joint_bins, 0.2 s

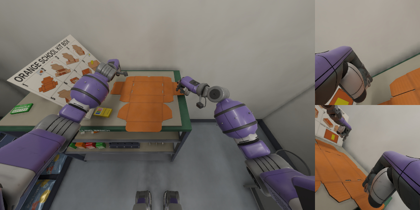R joints 36 28 -18 96 63 -40 -31, 567 -117 959, 42 35 -84, 64 54 55, 0, tips 21 44 81, 17 47 124, 6 44 74, -10 40 66. L joints 60 25 -33 69 2 -43 42, 718 249 975, 47 7 -88, -87 -14 -47, 0, tips 21 -45 80, 17 -48 125, 6 -43 74, -10 -40 66. Torso joints 497. Base. Head 0 52. Camera 124 0 1383, 62 0 -79, 0 -100 0

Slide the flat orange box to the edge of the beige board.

128 128 128 128 128 128 128 0 128 128 128 128 128 128 128 128 128 128 128 128 134 118 129 105 117 142 132 0 128 128 128 128 128 128 128 128 128 128 128 128 128 128 128 128 128 128
